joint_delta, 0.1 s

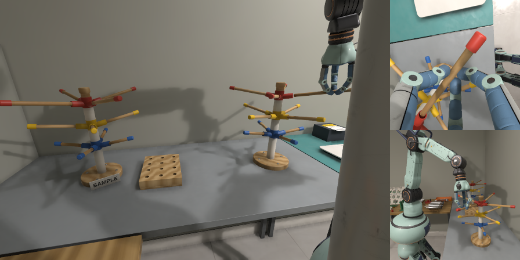R joints 27 4 109 -9 50 -162, 381 -241 328, 8 -23 -97, -76 61 -21, 10, tips 0 -16 148, 8 7 147, -10 7 147. Torso joints 285. Base. Camera -135 335 401, 93 -16 -33, -18 -98 -2

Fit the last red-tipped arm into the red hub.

R488504496497502513490t500510495i499495498m501494498 B500500500
